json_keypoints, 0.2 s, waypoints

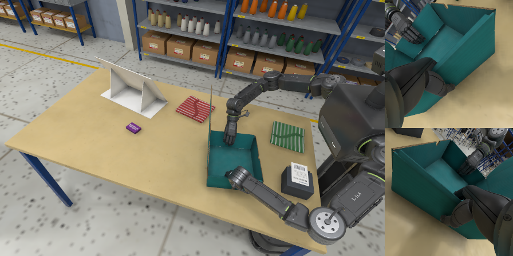R 494 -130 42, 0 1 -100, 9 100 1, 26, tips 13 23 103, 17 62 105, 4 63 105, -11 62 102, -23 61 92. L 502 138 26, 1 15 -99, 9 98 15, 4, tips 12 -32 103, 15 -48 104, 3 -49 103, -11 -47 102, -23 -47 91. Base. Camera 732 633 906, -2 -70 -72, -100 -4 7
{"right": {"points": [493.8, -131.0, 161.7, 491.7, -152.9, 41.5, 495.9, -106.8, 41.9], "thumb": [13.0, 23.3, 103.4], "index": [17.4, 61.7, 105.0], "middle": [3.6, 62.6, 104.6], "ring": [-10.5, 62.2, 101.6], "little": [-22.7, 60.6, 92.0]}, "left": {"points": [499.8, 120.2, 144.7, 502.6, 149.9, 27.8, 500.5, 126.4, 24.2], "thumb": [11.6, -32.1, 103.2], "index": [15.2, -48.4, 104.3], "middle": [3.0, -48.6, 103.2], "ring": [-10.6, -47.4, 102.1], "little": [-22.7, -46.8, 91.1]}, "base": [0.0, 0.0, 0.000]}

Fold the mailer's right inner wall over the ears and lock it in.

{"right": {"points": [494.0, -133.3, 158.6, 492.3, -147.7, 38.6, 495.0, -118.8, 38.6], "thumb": [14.0, 35.2, 100.5], "index": [17.4, 52.7, 103.0], "middle": [3.6, 56.6, 103.7], "ring": [-10.5, 58.7, 100.8], "little": [-22.8, 59.3, 92.0]}, "left": {"points": [499.7, 118.4, 138.6, 502.1, 149.1, 22.2, 500.3, 129.5, 18.7], "thumb": [14.9, -58.0, 90.2], "index": [16.4, -30.9, 96.4], "middle": [3.4, -44.4, 101.9], "ring": [-9.8, -42.0, 100.1], "little": [-22.5, -46.3, 90.9]}, "base": [-0.1, 0.0, 0.000]}
